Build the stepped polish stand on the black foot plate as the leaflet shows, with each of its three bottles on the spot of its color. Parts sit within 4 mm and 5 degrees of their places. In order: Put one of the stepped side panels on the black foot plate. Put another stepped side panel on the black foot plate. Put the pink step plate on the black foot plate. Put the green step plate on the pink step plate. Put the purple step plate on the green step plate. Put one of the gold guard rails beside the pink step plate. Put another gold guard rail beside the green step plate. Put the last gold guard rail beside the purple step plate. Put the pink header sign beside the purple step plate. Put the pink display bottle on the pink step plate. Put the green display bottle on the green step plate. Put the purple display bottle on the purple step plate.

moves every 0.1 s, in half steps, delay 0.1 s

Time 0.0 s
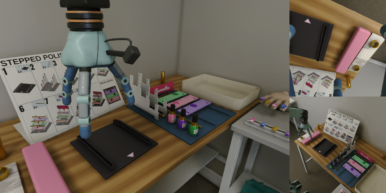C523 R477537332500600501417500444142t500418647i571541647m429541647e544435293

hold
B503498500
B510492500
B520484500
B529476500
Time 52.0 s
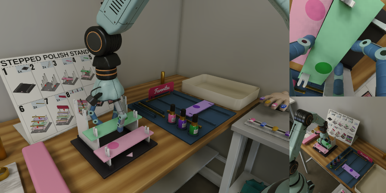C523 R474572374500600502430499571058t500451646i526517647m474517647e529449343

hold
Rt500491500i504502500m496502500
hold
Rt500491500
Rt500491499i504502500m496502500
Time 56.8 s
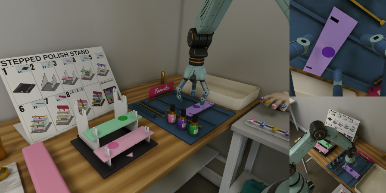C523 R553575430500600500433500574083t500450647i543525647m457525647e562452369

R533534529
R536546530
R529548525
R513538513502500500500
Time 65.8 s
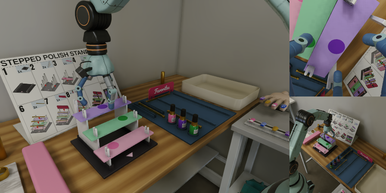C523 R466557384500600498429501571092t500446647i546527646m453527647e529451345

R517446504500490500500t500512500i489494500m510494500
R542434514500476500500t500512500i490494500m510494500
R569440523500462500500t500512500i490494500m510494500
R587460527500452500500t500512500i490494500m510494500
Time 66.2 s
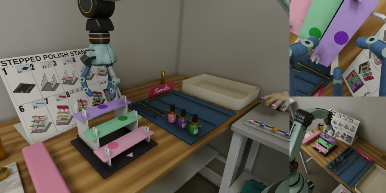C523 R470547385500600499423501564067t500458647i536521646m463521647e534446343

R598480530500446500500t500513500i490494500m510494500
R600498531500444500500t500513500i490494500m510494500
R598508531502444500500t500506500i491495500m510494500
R598514530502444498500t500506500i496498500m505497500
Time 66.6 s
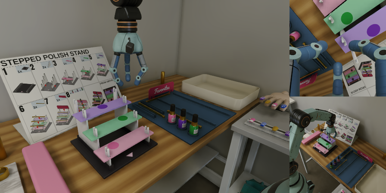C523 R491542392500600499405500530039t500474647i524514646m475515647e547438341

R598518530500444498500i496498500m504497500
R598524531500444500500t500508497i493496497m507496497
R598528531502446500500t500501500i498499500m502499500
R596532530502446500500t500499500
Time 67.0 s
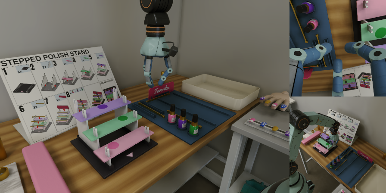C523 R512546398500600500401500489025t500481646i518510646m482510646e555435341

R591538526500448500500
R587550527500450500500
R579558526502454500500
R567570521502462498500
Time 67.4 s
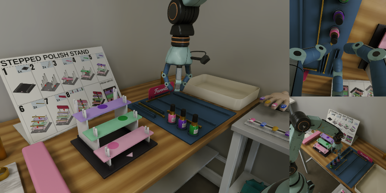C523 R532555404499600500412499452024t500480646i517510646m483510647e559436345

R550574515502472498500
R527562507502484500500
R510542503500492500500
R504524500
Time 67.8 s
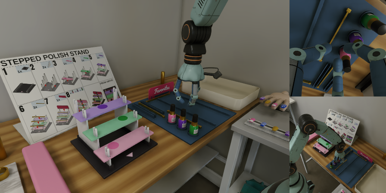C523 R543568408500600500424500435024t500480647i517510646m482510647e560441354

hold
hold
hold
hold
